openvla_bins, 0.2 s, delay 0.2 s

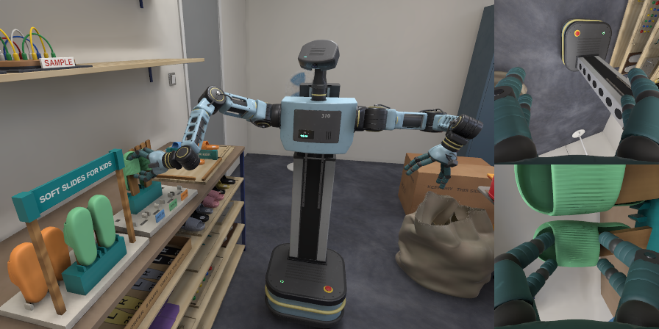R -408 4 1086, -92 12 37, 21 95 21, 49, tips 19 -32 131, 19 33 131, -19 34 131, -19 -33 131. L 671 45 1101, -31 78 54, -92 -38 3, 112, tips 19 66 131, 19 -66 131, -19 -66 131, -19 66 131. Base. Camera 594, -2 -93 -37

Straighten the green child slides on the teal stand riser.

126 131 129 128 130 124 77 128 128 128 128 128 128 128 128 128 128 128 128 128 128 128 128 128 128 255 128 128 128 128 128 128 128 128 128 128 128 128 128 128 128
